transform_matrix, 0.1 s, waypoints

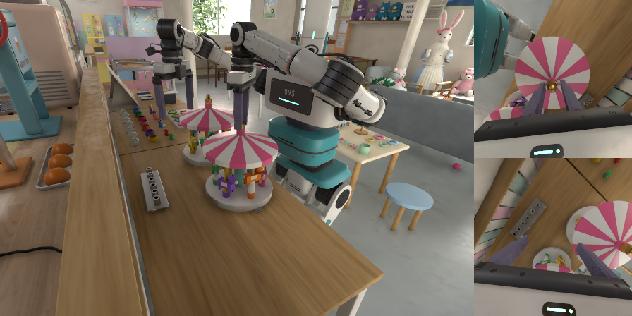R 490 -218 270, 0 0 -100, -93 -38 0, 128. L 369 4 266, 0 0 -100, 84 54 0, 40. Base. Camera 826 596 549, -53 -70 -48, -81 59 2
right matrix: 0.377 -0.926 -0.003 0.490 -0.926 -0.377 0.000 -0.218 -0.001 0.003 -1.000 0.270; gripper: 0.128
left matrix: -0.542 0.840 0.001 0.369 0.840 0.542 -0.001 0.004 -0.001 0.001 -1.000 0.266; gripper: 0.040
base: 0.000 0.000 0.000

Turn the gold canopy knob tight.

right matrix: 0.376 -0.926 0.005 0.489 -0.926 -0.376 -0.005 -0.217 0.006 -0.003 -1.000 0.270
left matrix: -0.548 0.836 0.005 0.367 0.836 0.548 0.002 0.004 -0.002 0.005 -1.000 0.266
